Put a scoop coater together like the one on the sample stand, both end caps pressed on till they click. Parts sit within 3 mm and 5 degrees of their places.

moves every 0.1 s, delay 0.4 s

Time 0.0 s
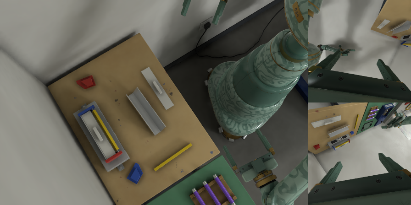C578 R538748372467535412579459454110e612716464 L572771278459518589411512456110e627713272

hold
B501504505
B505515516
B510529532
B513541545
B515548553
B516550554
B514545549
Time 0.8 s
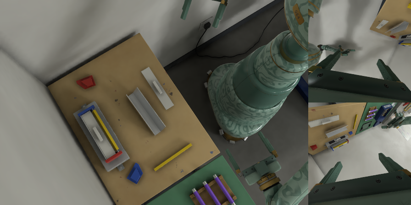C578 R538748369469535412580459456110e610716461 L573771275457519588412511454110e628713269

L501498504 B511536540
B507523526
B504510511
hold
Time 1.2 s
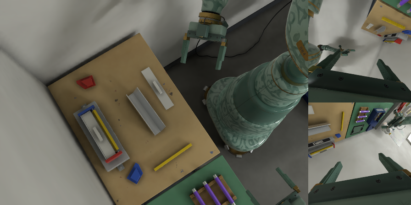C578 R539748327484536408586459469110e596716436 L589772241443518580420512441110e642713249

hold
hold
hold
hold
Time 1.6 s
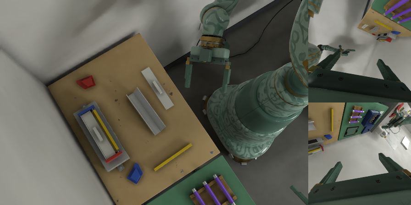C578 R542748312490536407588459475110e590716421 L598772229438518576424512436110e652713238

hold
hold
hold
hold
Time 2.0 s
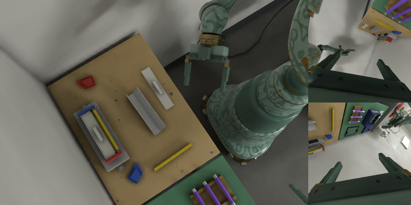C578 R541748314490535407588459475110e590716421 L597771230438518576424512436110e652713238

R501502499 Le504506504
R501504499e496502503 Le507511508
R500506500e494504504 L500499500e509514509
R499508501e495506503 Le510515509
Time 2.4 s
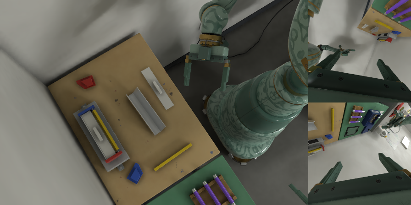C578 R541748314490535407588459475110e590716421 L597771231438518576424512436110e652713238

R500511501e497508502 Le511517510
R501512500e497510503 Le512519509
R501514500e496512503 L501499500e512520509
R500516500e496514502 Le512521508
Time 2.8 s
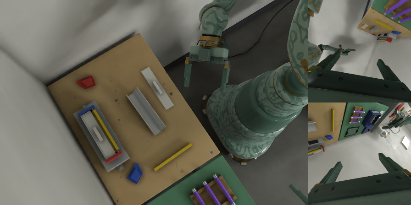C578 R541751313490535407588459475110e589718422 L597771230438518576424512436110e654716241

R500518501e497516502 Le513522507
R500518501e497518502 Le513523505
R500519500e497519502 Le513523504
R500521500e496519501 Le512522503
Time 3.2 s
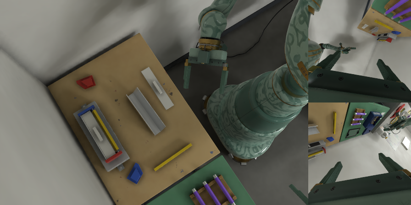C578 R542756314490535407588459475110e588722423 L597771230438519576424512436110e659724245

R500522500e497519501 Le511521502
R500522500e497519501 Le511521501
R500523500e497520501 L500499500e510521500
R500523500e497520501 Le510520499
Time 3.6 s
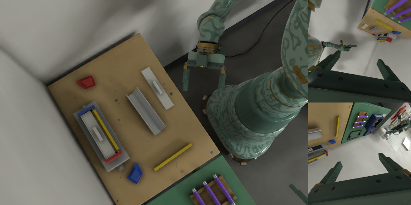C578 R541765314490535407588459475110e586729424 L597771230438519576424512436110e664734247

R500523500e498520501 Le509520499
R500521500e498519501 Le508519498
R500522501e498519501 Le508519497
R500521501e497519502 Le507519497
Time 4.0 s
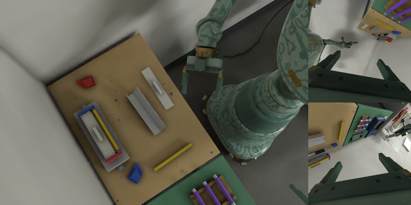C578 R541775314490535407588459475110e585737424 L597771230438519576424512436110e669743248

R500520500e497519502 Le507519497
R501518500e497519502 Le506519496
R500517500e496518503 Le506518496
R500516500e496518503 L500500500e505518496
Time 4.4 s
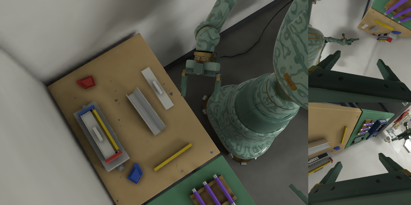C578 R541784314490535407588459475110e584746424 L597771230438519576424512436110e673751248

R500513500e497515502 Le504515496
R501512500e498512502 Le503512497
R501510500e498509501 L500500500e502509497
R500509500e498507501 Le501507498
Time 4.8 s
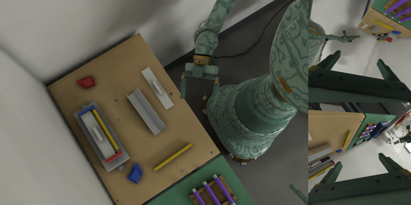C578 R541792314490535407588459475110e582754425 L597771230438519576424512435110e676759246

R500506500e497505501
R500504500e498502501
Re498500501
hold
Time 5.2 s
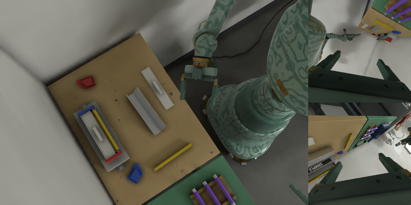C578 R541797314490535407588459475110e581760426 L597771230438518576424512435110e677765245

hold
hold
hold
hold
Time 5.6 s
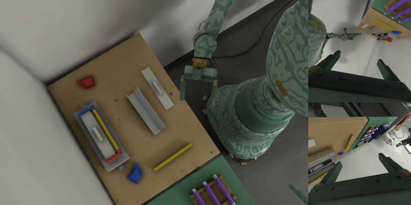C578 R541799314490535407588459475110e580761426 L597771230438518576424512436110e678766244

R500499500e499504502 Le501504498
Re498507504 Le502508497
Re497509505 L500499500e503510496
Re497510505 Le503511495
R500499500e497512505 Le503513495
Re497514505 Le503514495
R501499500e498516504 Le503516494
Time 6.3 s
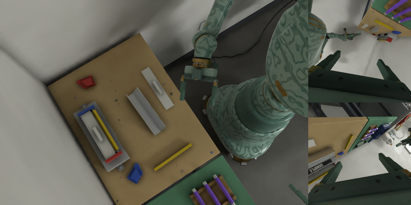C578 R541799314490536407588459475110e580762427 L597771230438518576424512436110e678768244

Re498517504 Le503516493
Re498518503 Le502516492
Re498518503 L500499501e502516492
Re497518502 Le502515492
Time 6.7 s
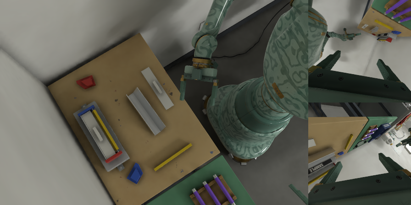C578 R541798314490536407588459475110e578767429 L597771230438518576425512435110e679773242

Re497518502 Le501515492
Re496518502 Le501515491
Re496518502 L500500500e500515491
R501500500e496517501 Le500514492
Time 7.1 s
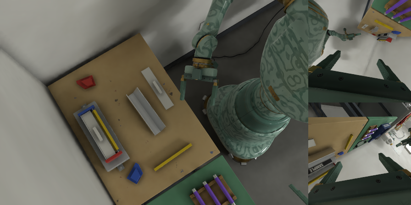C578 R541798314490536407588459475110e577775430 L597771230438519576425512435110e680780239

Re496514501 Le499511493
Re497511500 L500500500e499509494
R500500500e497509500 Le499507496
Re498506500
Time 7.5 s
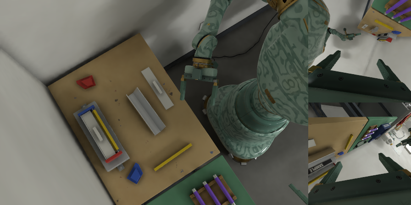C578 R541798314490536407588459475110e576782431 L597771230438519576425512435110e681786235

R500501500 L501501500
hold
hold
hold
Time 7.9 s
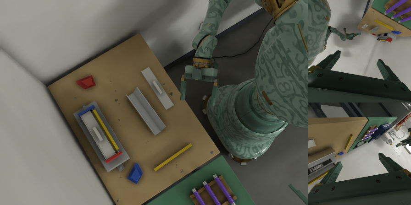C578 R541798314490536407588459475110e574788431 L597771230438518576425512435110e681791233

hold
L498501500
L492504501499500499500
L482508502497500499500
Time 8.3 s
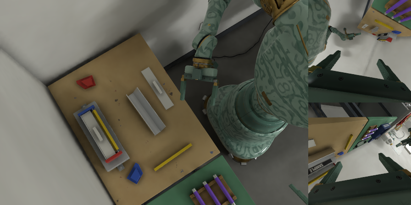C578 R541798314490536407588459475110e574788431 L597771230438518576425511435110e681791232

L472513503495499499500e483502493
L462517505492499498500e479501491
L455520506489499498500e473499490
L448523508485499498500e467498489
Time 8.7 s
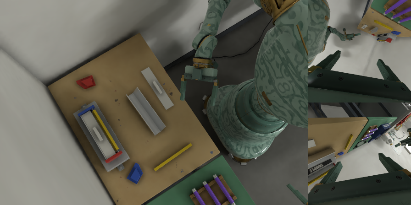C578 R541799314490536407588459475110e574788431 L595772231438520576425511435110e680791232

L443526509481498499500e464496489
L440526509477498500500e462493488
L442524507473499502500e462489488
L443523505470500503500e462486488
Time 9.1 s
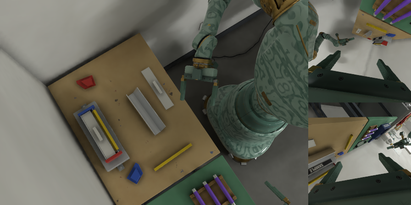C578 R541799314490536407588459475110e574789431 L578780233438531572425505434110e671792228

L447519501468501505500e464484489
L451514498466502507500e466482489
L456508495466503508500e470481490
L462503493468504508500e474481492
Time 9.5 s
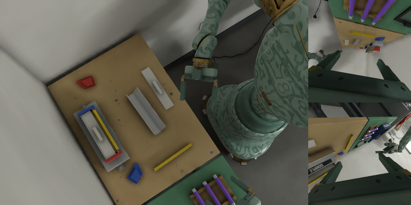C578 R541799314490536407588459475110e574789431 L556790236438550560425486435110e654789223

L467500492471504508500e478482493
L474498493476504507500e483484494
L481496494481503506500e487487496
L488496495487502504500e492492498
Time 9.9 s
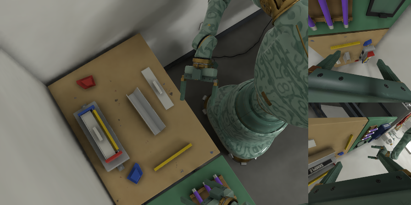C578 R541799314490536407588459475110e574789431 L533796235434569530426449456110e640781219

L494498497493501502500e496496499
hold
hold
hold
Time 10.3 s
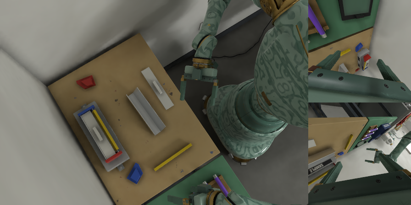C578 R541799314490536407588459475110e574789431 L523795232429570511430432479110e632775216

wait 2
R500499500
R499497499498500499500
R496493496496501498500
R491489493493503496500e498503495
R487484491489504494500e496504493
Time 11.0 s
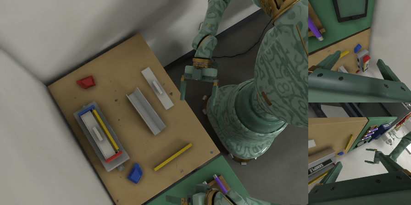C578 R541799314490536407588459475110e574789431 L522795231429569509430431482110e631774216

R483478489486505492500e495505491
R477473489483507490500e494507488
R471468489480508488500e493507485
R464464491477509486500e492508483
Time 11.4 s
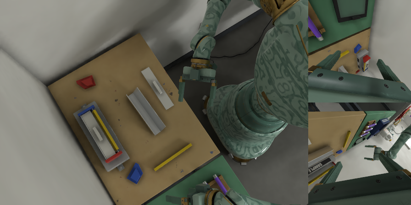C578 R539795311489529405585453476110e574789430 L522795231429569509430431482110e631774216

R457460494475511484500e490507481
R450459498473513482500e489508479
R444459504471515480500e488507476
R438463510469516478500e487506474
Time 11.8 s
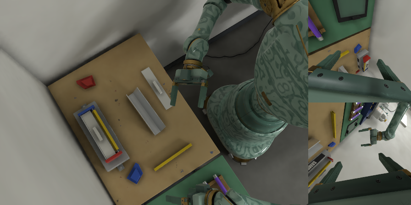C578 R528783307482506402574435482110e571792425 L522795231429569509430431482110e631774216

R432468515468517476500
R428477519468518473500
R430486522469518471500
R432498523471519469500e480494473
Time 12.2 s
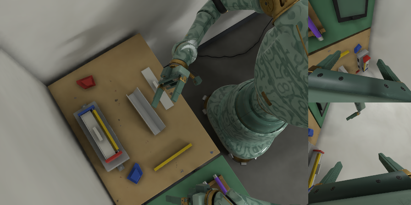C578 R506766306461476411550413501110e566795416 L522795231429569509430431482110e631774216

R436510522472518466500e480493471
R443521517473517465500e482493468
R452531510476515464500e482493467
R463537502479513463500e483490466
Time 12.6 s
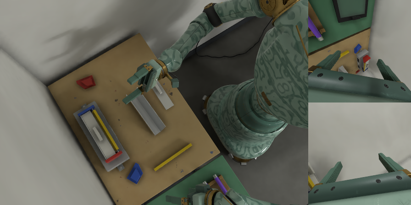C578 R475758314428465440517408534110e560797402 L522795231429569509430431482110e631774216

R475541494481511462500e484488467
R486540486484509462500e484486467
R497539479487506464500e486485469
R506534474490503467500e488484472
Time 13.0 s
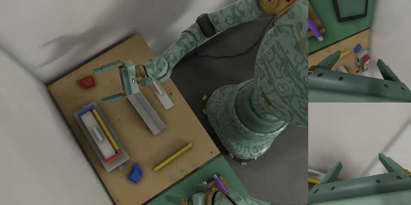C578 R454766319407487466488423563110e552794389 L522795231429569509430431482110e631774216

R513528472492501469500e489483474
R519523471494499470500e490484475
R522518471495497473500e492484478
R524513472497496477500e493485481
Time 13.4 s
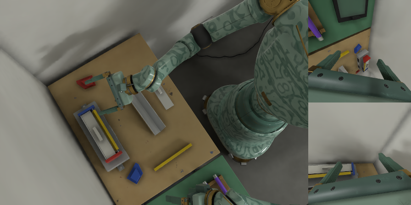C578 R447785312410536476461457582110e545788376 L521795231429569509430431482110e631774216

R524507476498496480500e494486484
R522504481498495483500e496488486
R518502484499496487500e497490489
R514501488500497491500e497492492
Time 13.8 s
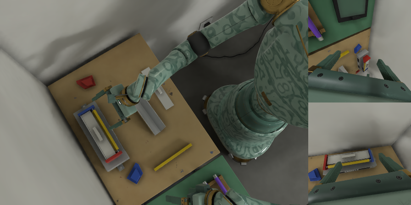C578 R455794300432567470447483583110e542781366 L521795231429569509430431482110e631774216

R511500492500497493500
R506499496
hold
hold
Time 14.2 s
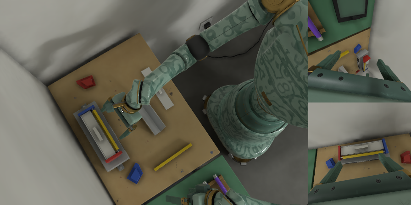C578 R464796292450580466440497580110e540776360 L522795231429569509430431482110e631773216

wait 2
B501500499
B504501491
B508501480
B513502467
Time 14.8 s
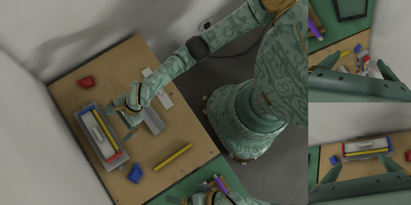C578 R466796290454582465438500579110e539775358 L521795231429569509430431482110e631774216

L499500501 B518502458
B521503451
B522503449
B521503450
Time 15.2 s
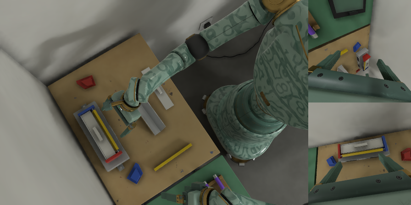C578 R463796296453582467442499581110e539775360 L516795234429569512430430485110e626774215

R501499500 B519502454
B515502463
B511501474
B506501487
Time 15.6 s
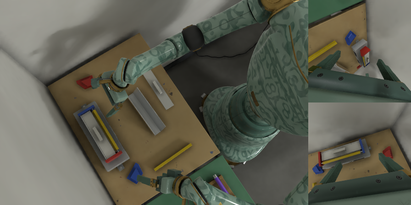C578 R451796316449582474454500589110e536775369 L495795248432569522428431495110e603774213

hold
hold
hold
hold
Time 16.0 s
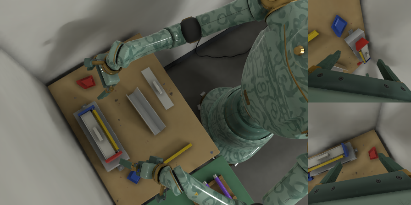C578 R445796332447582479463500593110e535775376 L482795260434570529428431502110e584774214

hold
hold
hold
R501498500 L501498500
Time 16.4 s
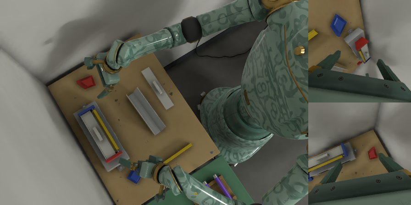C578 R445796332446582479463500593110e534775376 L482795260434569529428431503110e583774214

Re498505499 Le498504498
Re496510499 Le496508497
Re495514498 Le495510496
Re494513498 Le494509496
R500499500e495511498 L500500501e495508496
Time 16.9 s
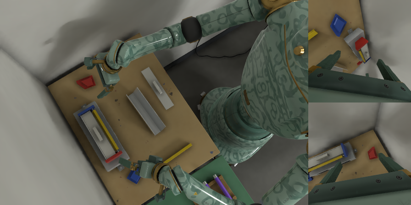C578 R445796332446582479463499593110e534775376 L482795260434569529428431503110e583774214

R500500501e497507499 Le497505498
hold
R501499500
hold
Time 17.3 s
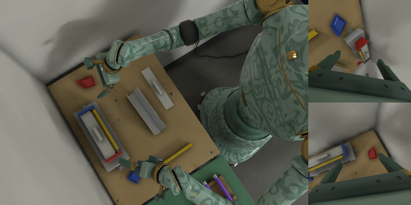C578 R445796332446582479463500593110e532780376 L482795260434569529428431503110e581777213

hold
hold
L501507499492501496460
L502515497483502492460
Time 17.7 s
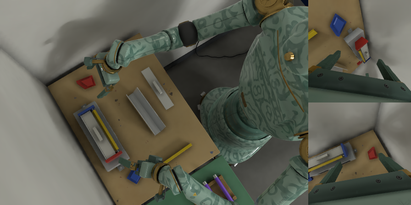C578 R445796332446582479463500593110e532782375 L482795260434569529428431502110e580779212

L502522497475503489465
L503525496471503487500
L503526495468503486500
L503525495468503486500
L503522495470503487500
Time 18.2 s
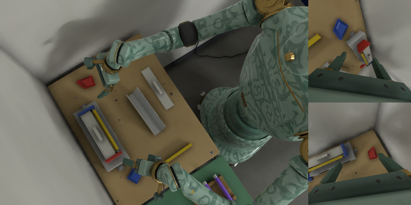C578 R445796332446582479463499593110e532782375 L482798259439576521424436511070e577777214

L503519495472503488500
L502516496477502490500
L502513497481501491500
L502509498487501494500
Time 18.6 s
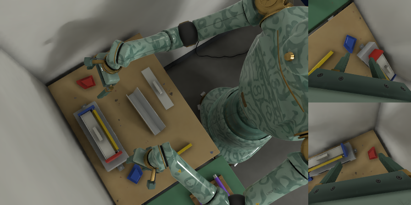C578 R445796332446582479463499593110e532782375 L483808257453588491416459535058e566773223

L502505499491501496500
L501502499
hold
L501500500500500500500
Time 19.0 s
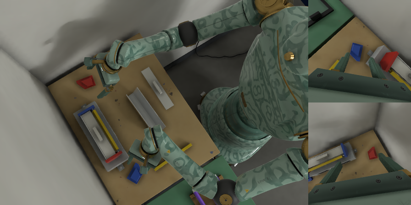C578 R445796332446582479463499593110e532782375 L484816255467585459413490548058e559772235

hold
hold
hold
hold
